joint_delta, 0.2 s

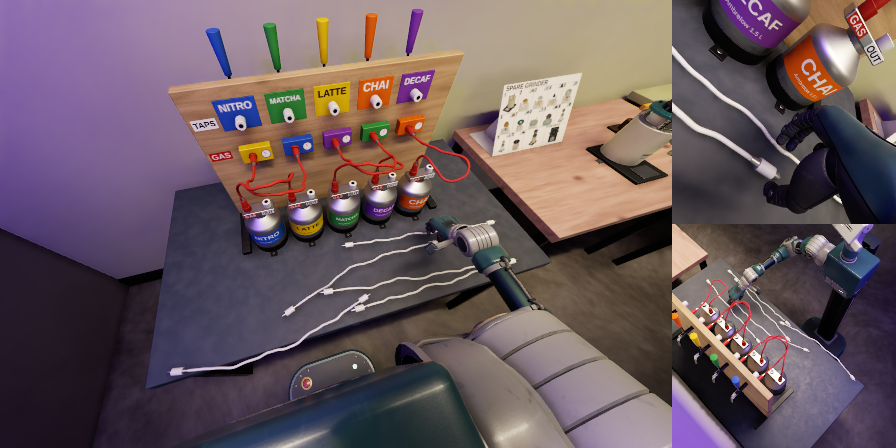R joints -25 41 18 103 32 -47 1, 399 -461 48, 4 -18 -98, 100 -7 5, 46, tips 15 16 124, 24 77 125, 7 78 125, -10 40 66, -21 39 59. Torso joints 731. Base. Head -16 56. Camera 119 -25 720, 54 -15 -83, -28 -96 0

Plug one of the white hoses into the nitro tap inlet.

R507501487483505510492498t500502500i500499500m500498500r500500500l500500500 B500500500
